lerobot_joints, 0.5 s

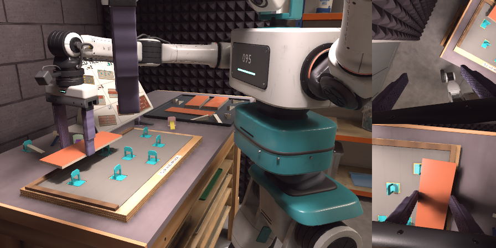R joints 92 10 -83 58 -94 98 -2, 577 -76 986, 2 -3 -100, 77 -64 3, 75. L joints 140 41 -116 83 124 -103 37, 458 268 1192, 0 0 -100, 0 -100 0, 128. Torso joints 366. Base. Camera 475 686 1277, -23 -92 -31, -97 24 -1
{"right_j1.pos": 92.2, "right_j2.pos": 10.4, "right_j3.pos": -82.6, "right_j4.pos": 58.4, "right_j5.pos": -93.9, "right_j6.pos": 98.2, "right_j7.pos": -2.5, "right_grip.pos": 58, "left_j1.pos": 139.5, "left_j2.pos": 40.7, "left_j3.pos": -116.5, "left_j4.pos": 82.7, "left_j5.pos": 124.4, "left_j6.pos": -103.0, "left_j7.pos": 37.4, "left_grip.pos": 100, "t1.pos": 366.0, "forward.pos": 0.0, "left.pos": 0.0, "turn_left.pos": 0.0}

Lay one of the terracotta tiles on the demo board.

{"right_j1.pos": 92.9, "right_j2.pos": 3.4, "right_j3.pos": -83.1, "right_j4.pos": 47.4, "right_j5.pos": -94.9, "right_j6.pos": 96.5, "right_j7.pos": -10.7, "right_grip.pos": 50, "left_j1.pos": 139.5, "left_j2.pos": 40.8, "left_j3.pos": -116.4, "left_j4.pos": 82.8, "left_j5.pos": 124.5, "left_j6.pos": -103.0, "left_j7.pos": 37.4, "left_grip.pos": 100, "t1.pos": 366.1, "forward.pos": -0.2, "left.pos": 0.0, "turn_left.pos": 0.0}
